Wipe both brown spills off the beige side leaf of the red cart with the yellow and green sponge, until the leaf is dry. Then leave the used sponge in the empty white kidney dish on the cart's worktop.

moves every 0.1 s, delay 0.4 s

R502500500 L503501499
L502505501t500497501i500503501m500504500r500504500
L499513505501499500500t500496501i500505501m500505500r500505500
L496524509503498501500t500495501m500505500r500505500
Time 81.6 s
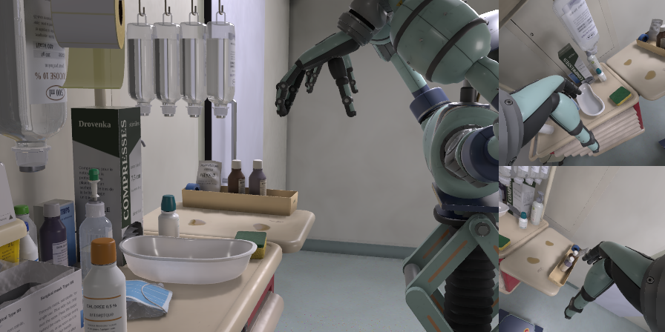C510 R553508605500600500403500523096t515488623i521606624m504606625r487607622e612472675 L530515486501600499597499477096t515512623i521394624m504394625r487393622e610518447

L493535514504497501500t500496501i500505500m500505500r500505500
L492538514503497500500t500495500i500504500m500505500r500505500e472534501
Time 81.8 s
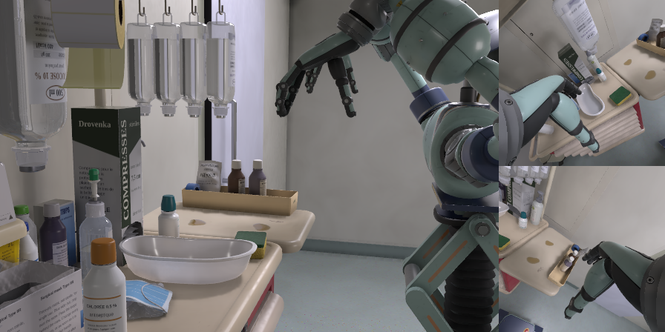C510 R553508605500600500403500523096t515488623i521606624m504606625r487607622e612472675 L530515486501600499597499477096t515512623i521394624m504394625r487393622e610518447

L494532512502498500500t500495501m500501500
L502508516504501505500t500487501i500506501m500503500e509491498
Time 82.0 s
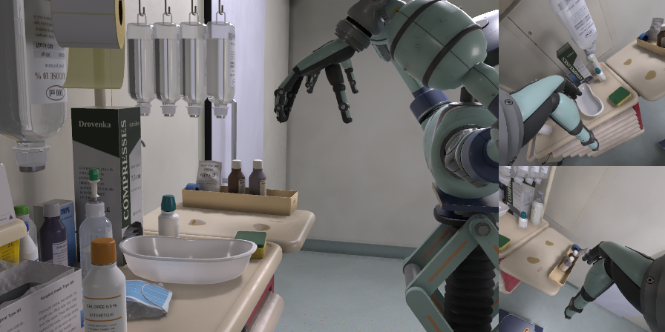C510 R553508605500600500403500523096t515488623i521606624m504606625r487607622e612472675 L528519488500600500598500478095t515509624i521399625m504398625r488397622e609520447

L497527511502499502500t500499500i500501500m500501500e532467494
L494546507502496499500t500498500i500503500m500502500
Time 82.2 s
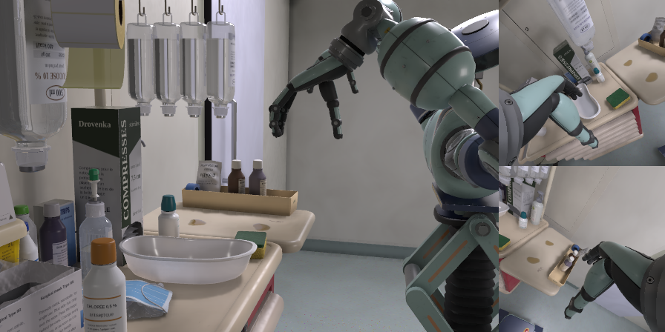C510 R553508605500600500403500523096t515488623i521606624m504606625r487607622e612472675 L525527492500600503598501480090t515506624i521401625m504401625r488400622e605528446

L491550513504496500500t500505499i500498499
L486546520505497502500
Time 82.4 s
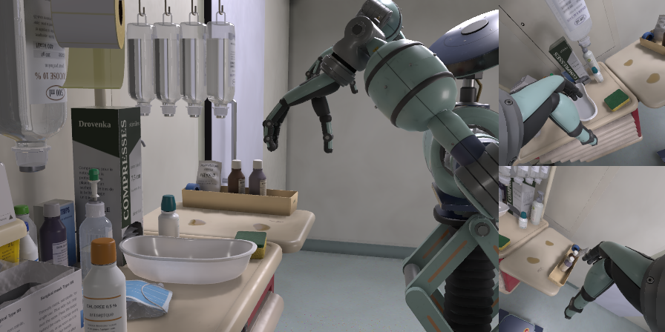C510 R552508605500600500403500523096t515488623i521606624m504606625r487607622e612472675 L523532496499600505598502480085t515503625i521403625m504402625r488403622e597538447

L483544522505497502500t500503499
R499500500 L483539523504497502500i500499500
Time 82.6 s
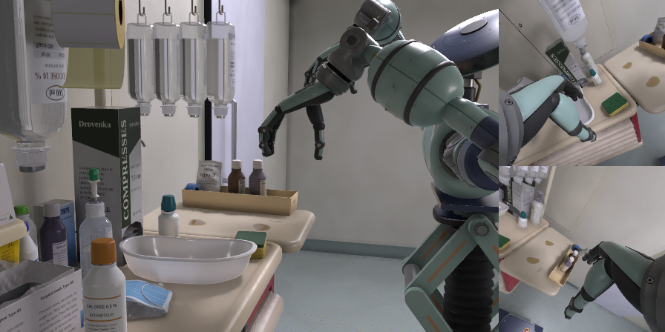C510 R553508605500600500403500523096t515488623i521606624m504606625r487607622e612472675 L521538498498600506598503483079t515499625i521406626m504403625r488403622e605529445

L485535525504497502500
L485530526503498502500
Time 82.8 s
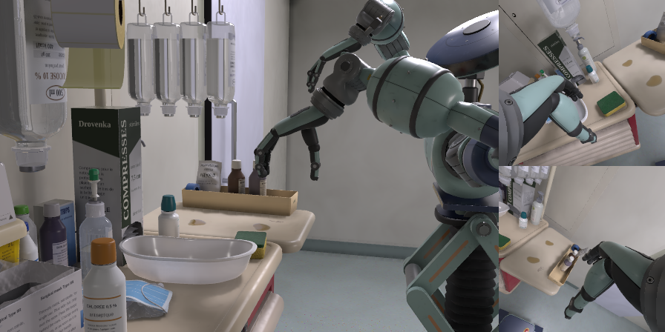C510 R554508605500600500403500523096t515488623i521606624m504606625r487607622e612472675 L518548503497599510599504486081t515501625i521405625m504404625r488403622e608527445

L484527525503498502500
L485521520503498502500
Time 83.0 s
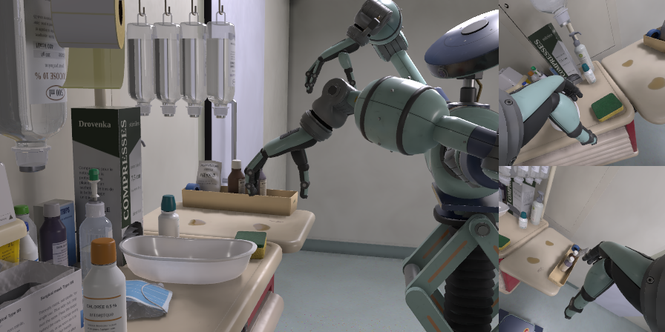C510 R552508605500600500403500523096t515488623i521606624m504606625r487607622e612472675 L513558508496599513599505488083t515502624i521404625m504404625r488403622e605529445

L489515515
L496506508
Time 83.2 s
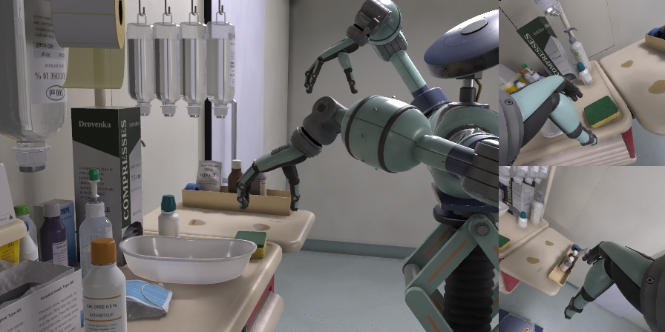C510 R553508605500600500403500523096t515488623i521606624m504606625r487607622e612472675 L509566515495599515599507490084t515503624i521404625m504404625r488403622e599536446

hold
L503499498
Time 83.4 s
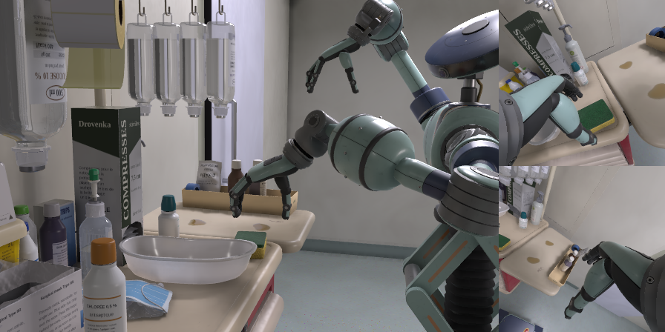C510 R553508605500600500403500523096t515488623i521606624m504606625r487607622e612472675 L506570519494598517599508491084t515503624i521404625m504404625r488403622e591547449

hold
hold
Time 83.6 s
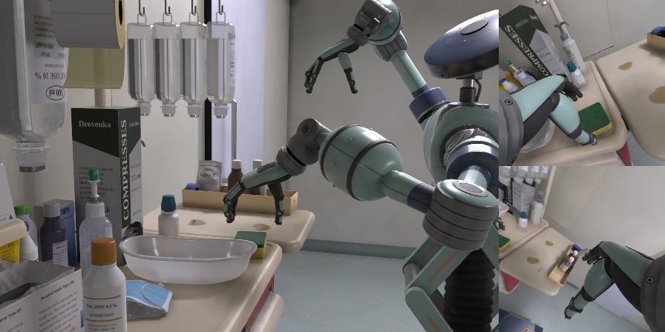C510 R552508605500600500403500523096t515488623i521606624m504606625r487607622e612472675 L502574524493598518599508492084t515503624i521404625m504404625r488403622e586552452

hold
L502499498
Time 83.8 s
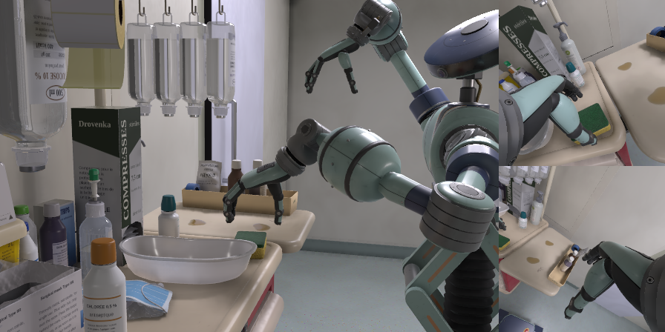C510 R553508605500600500403500523096t515488623i521606624m504606625r487607622e612472675 L503574524493598518599509492084t515503624i521404625m504404625r488403622e585554452

L503499497
L504499497
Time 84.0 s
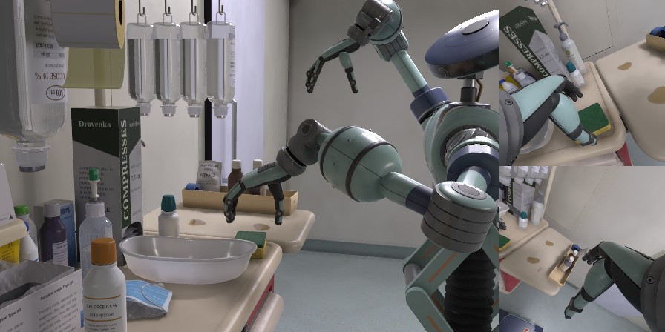C510 R553508605500600500403500523096t515488623i521606624m504606625r487607622e612472675 L503574524493598518599509492084t515503624i521404625m504404625r488403622e585554452

hold
hold
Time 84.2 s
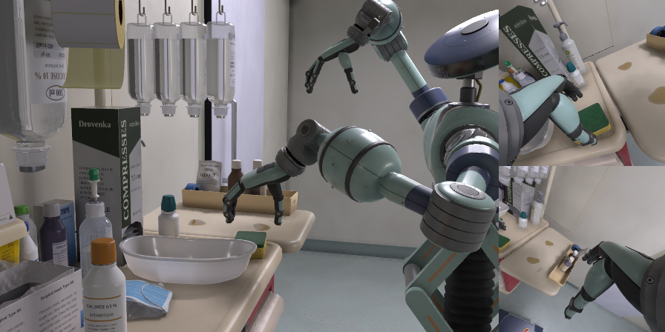C510 R553508605500600500403500523096t515488623i521606624m504606625r487607622e612472675 L502574524493598518599509492084t515503624i521404625m504404625r488403622e585553452

L501500498
L500503498
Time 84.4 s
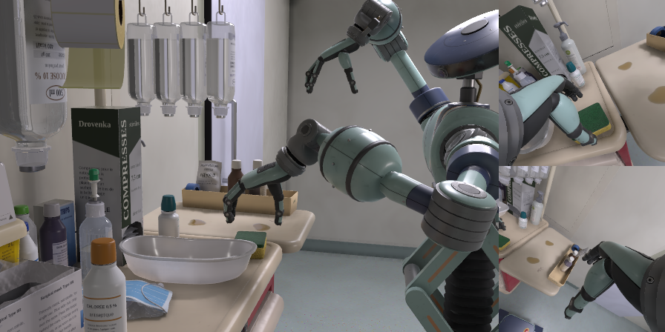C510 R553508605500600500403500523096t515488623i521606624m504606625r487607622e612472675 L503574524493598518599509492084t515503624i521404625m504404625r488403622e586553452

L497509498
L496515498
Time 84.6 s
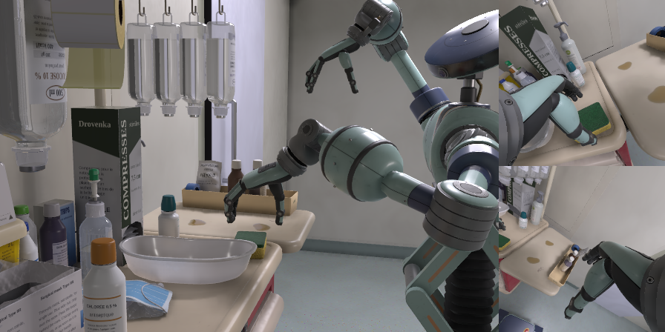C510 R553508605500600500403500523096t515488623i521606624m504606625r487607622e612472675 L503574523493598518599509492084t515503624i521404625m504404625r488403622e586553452

L498519498
L500519498
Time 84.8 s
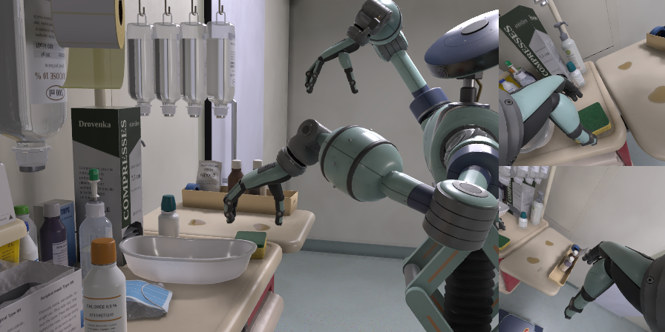C510 R553508605500600500403500523096t515488623i521606624m504606625r487607622e612472675 L503575523493598518599509492084t515503624i521404625m504404625r488403622e586553452

L501517498
L502512499
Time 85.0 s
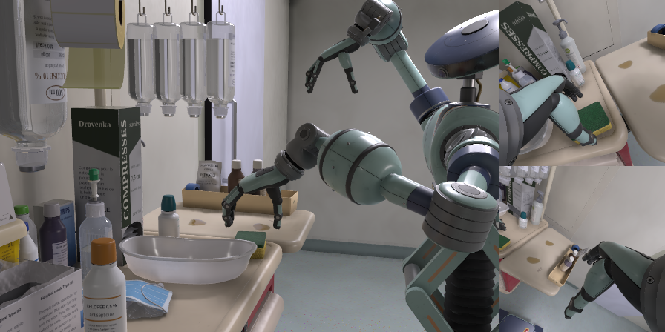C510 R553508605500600500403500523096t515488623i521606624m504606625r487607622e612472675 L502577523493598518599509492084t515503624i521404625m504404625r488403622e586553452

L502505499
hold
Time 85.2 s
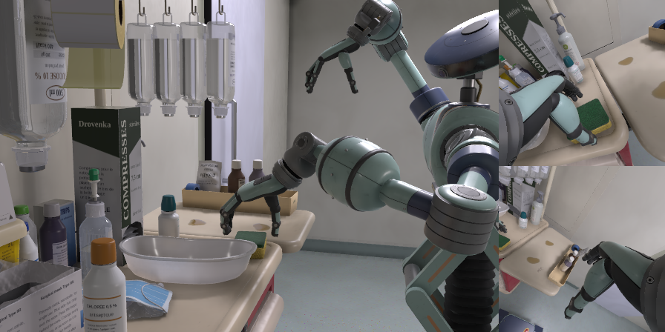C510 R553508605500600500403500523096t515488623i521606624m504606625r487607622e612472675 L501582523493598518599509492084t515503624i521404625m504404625r488403622e586554452

hold
hold
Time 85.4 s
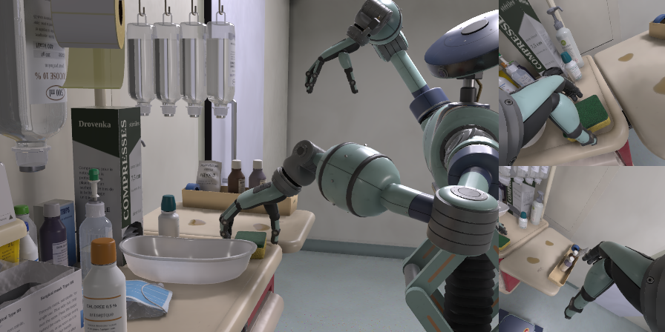C510 R553508605500600500403500523096t515488623i521606624m504606625r487607622e612472675 L501585523493598518599509492084t515503624i521404625m504404625r488403622e587555452

hold
hold
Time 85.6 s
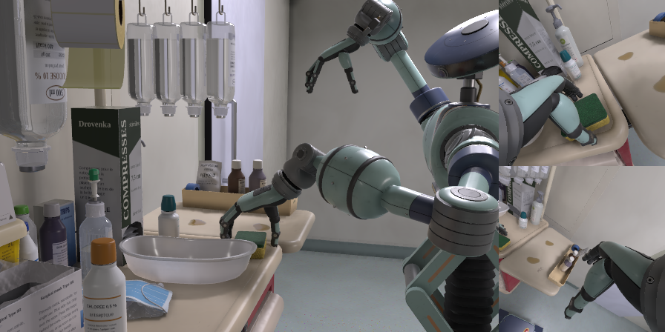C510 R553508605500600500403500523096t515488623i521606624m504606625r487607622e612472675 L501586523493598518599509492084t515503624i521404625m504404625r488403622e587555452

hold
Lt500496500i500504500m500503500r500503500
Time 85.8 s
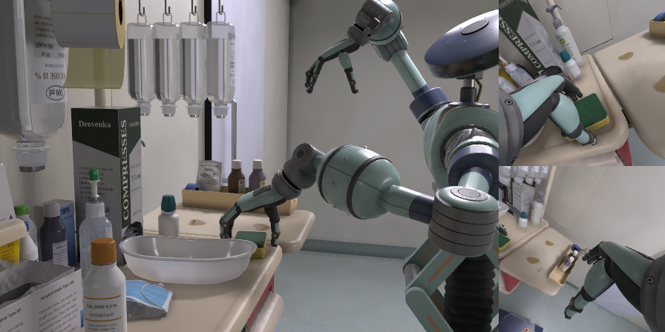C510 R553508605500600500403500523096t515488623i521606624m504606625r487607622e612472675 L501586523493598518599509492084t515503624i521404625m504404625r488403622e587555452

L502499498t500492500i500508500m500507500r500507500
Lt500489500i500510500m500510500r500510500
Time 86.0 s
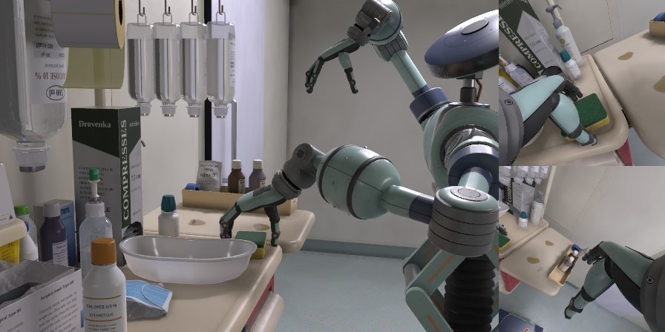C510 R553508605500600500403500523096t515488623i521606624m504606625r487607622e612472675 L501586523493598518599509492084t515503624i521404625m504404625r488403622e587555452

Lt500489500i500506500m500511500r500511500
Lt500494500i500506500m500505500r500505500
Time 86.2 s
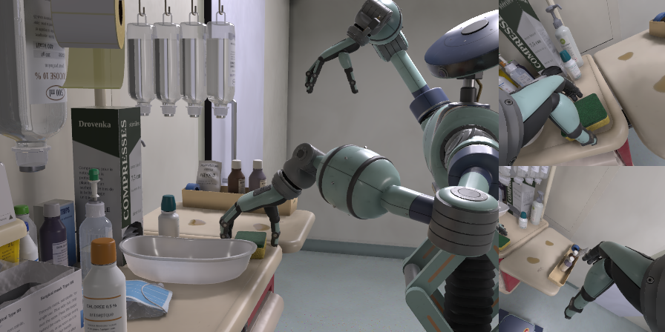C510 R553508605500600500403500523096t515488623i521606624m504606625r487607622e612472675 L501586523493598518599509492084t515503624i521404625m504404625r488403622e587555452

Lt500496500i500505500m500505500r500505500
Lt500495500m500501500r500506500
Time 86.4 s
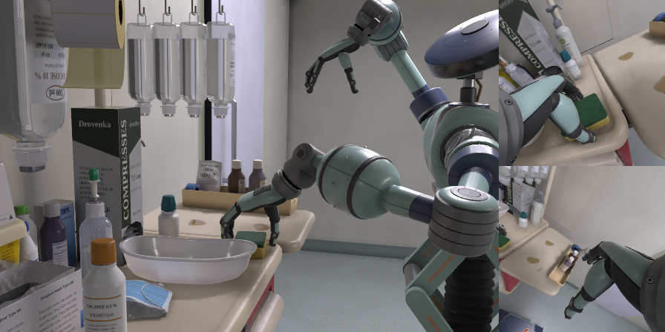C510 R553508605500600500403500523096t515488623i521606624m504606625r487607622e612472675 L501586523493598518599509492073t515497624i521410625m504409625r488408622e587555452

Lt500490500i500506500m500503500
Lt500486499i500508500m500504499r500505500
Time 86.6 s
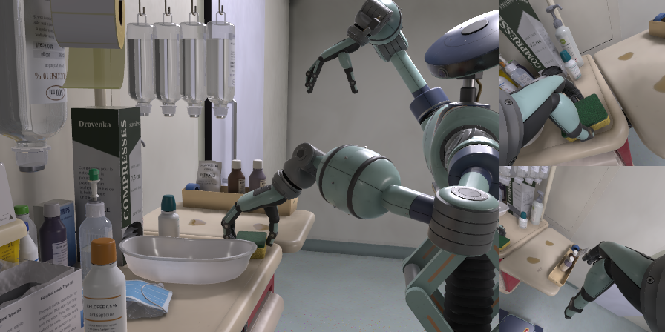C510 R553508605500600500403500523096t515488623i521606624m504606625r487607622e612472675 L501586523493598518599509492062t515491624i521414625m504415625r488415622e587555452

Lt500487499m500505499r500504500
L502496499t500491499r500505500
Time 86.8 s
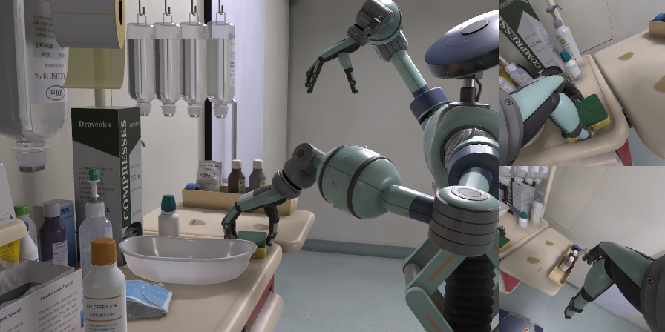C510 R553508605500600500403500523096t515488623i521606624m504606625r487607622e612472675 L501586523493598518599509492059t515490624i521416625m504416625r488416622e587555452

L502488499t500494500m500504500r500506500
L503479501t500497500r500506500
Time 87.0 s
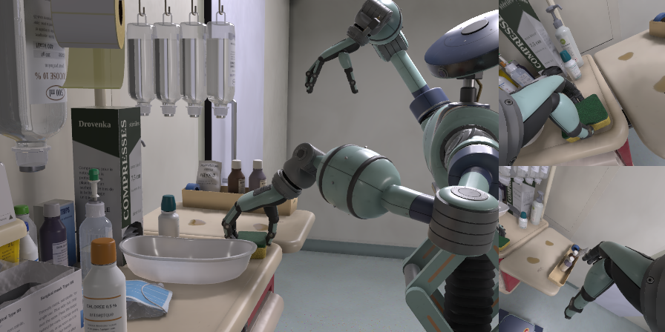C510 R553508605500600500403500523096t515488623i521606624m504606625r487607622e612472675 L501586523493598518599509492054t516487624i521419625m504417625r488419622e587555452

L505471507i500502500
L509473518500502500500t499497500r500504500
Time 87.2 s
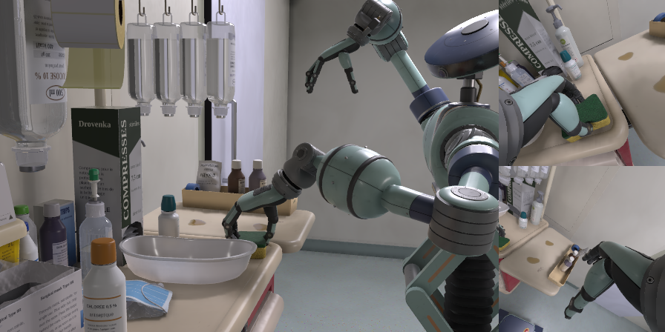C510 R553508605500600500403500523096t515488623i521606624m504606625r487607622e612472675 L501586523493598518599509492048t516483624i521421625m504419625r487420622e587555452

L513484533500504500500t499497500
L516495543501505500500t499498500i500501500
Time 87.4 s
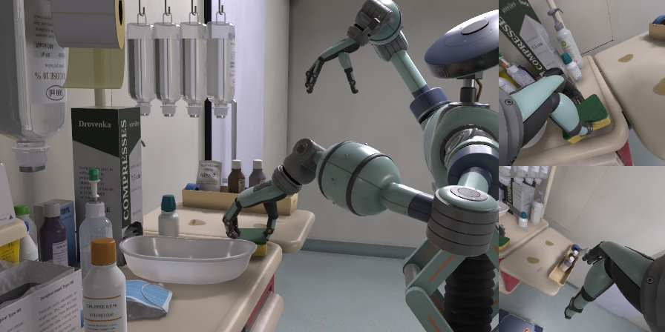C510 R553508605500600500403500523096t515488623i521606624m504606625r487607622e612472675 L501584523493598518599509492047t516483624i521422625m504420625r487422622e587555452

L517499547501505500500
L517500547500505501500
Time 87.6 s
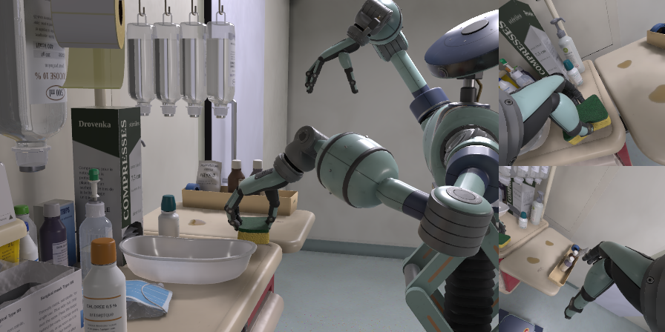C510 R553508605500600500403500523096t515488623i521606624m504606625r487607622e612472675 L502576526493598518599509492048t516484625i521422625m504421625r487424622e585555453

L518501547500506501500
L517504544501506500500t499497499
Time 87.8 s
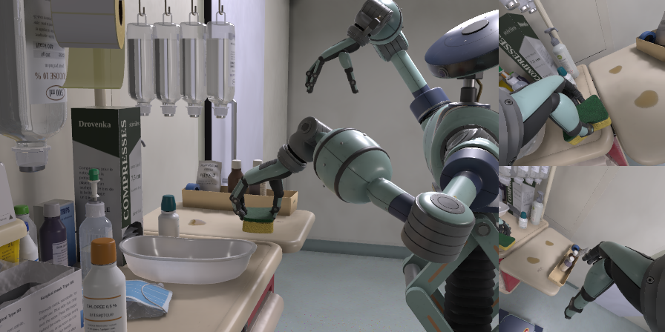C510 R553508605500600500403500523096t515488623i521606624m504606625r487607622e612472675 L505574535494598518599509488049t516486625i521422625m504422625r487425622e579559457

L516508541501505500500
L513511534500504500500
